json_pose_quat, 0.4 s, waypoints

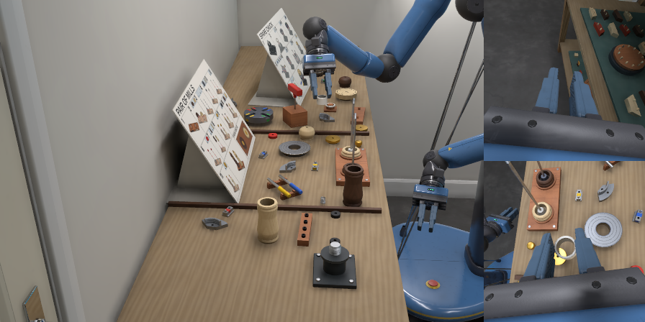R 483 164 983, -12 70 -71, 99 17 0, 31. L 182 388 666, 21 84 -50, 97 -24 0, 20. Base. Camera 487 1880 1614, 13 -89 -45, -99 -12 -4
{"right": {"position": [0.483, 0.164, 0.983], "rotation": [0.293, -0.595, -0.707, -0.245], "gripper": 0.031}, "left": {"position": [0.182, 0.388, 0.666], "rotation": [0.308, -0.681, -0.535, -0.393], "gripper": 0.020}, "base": [0.000, 0.000, 0.000]}

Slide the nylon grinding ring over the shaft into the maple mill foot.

{"right": {"position": [0.396, 0.286, 1.055], "rotation": [0.301, -0.574, -0.724, -0.237], "gripper": 0.021}}
